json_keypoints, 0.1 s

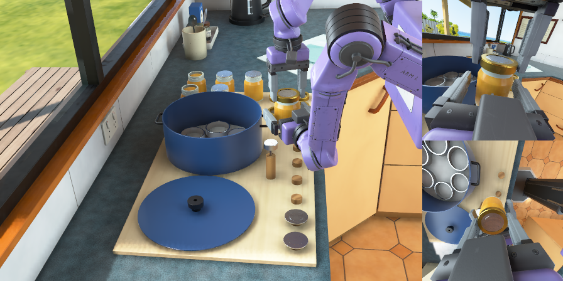R 406 -16 242, -1 0 -100, -98 -22 1, 61. L 410 -22 186, 31 -95 0, -95 -31 0, 94. Base. Camera 481 1163 817, 9 -85 -51, -100 -7 -6
{"right": {"points": [406.6, -16.0, 361.9, 445.3, -6.6, 241.7, 365.9, -24.6, 242.2]}, "left": {"points": [372.1, 91.7, 186.4, 355.9, -40.1, 186.4, 463.7, -4.4, 186.3]}, "base": [0.0, 0.0, 0.000]}

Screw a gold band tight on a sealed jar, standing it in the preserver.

{"right": {"points": [408.4, -23.8, 362.8, 442.0, -15.6, 242.6, 373.1, -31.3, 243.0]}, "left": {"points": [371.5, 91.6, 186.3, 355.5, -40.2, 186.4, 463.2, -4.4, 186.2]}}
